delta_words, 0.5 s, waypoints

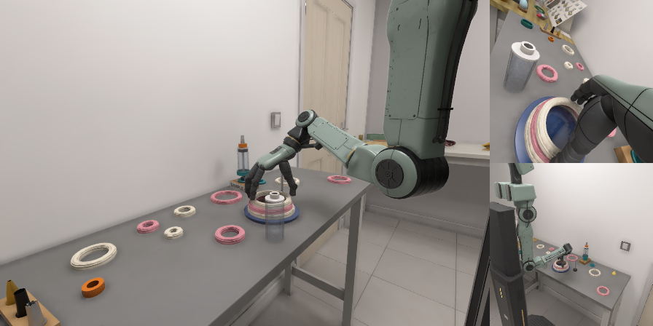R 75 262 705, -7 100 -1, -98 -7 -19, 115, tips 19 -20 142, 27 117 150, 5 120 150, -16 115 145. Camera 329, -1 22 98, 100 3 0

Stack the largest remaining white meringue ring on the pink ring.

R left 1 down 9 cw 1 close 11t500505503i500496501m500498500r500500500
